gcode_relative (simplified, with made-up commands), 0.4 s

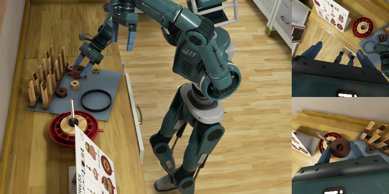R 590 -79 1215, 67 24 -70, 33 -94 0, 56. L 459 124 1473, 18 30 -94, 20 -94 -26, 110. Base. Camera 804 1211 2239, -29 -68 -67, -94 33 7

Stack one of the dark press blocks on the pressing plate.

T1 G91 G1 X0.0 Y0.0 Z0.0 A0.0 B0.0 C0.0 S46.2
M100 (base) 4.0 39.3 -2.0
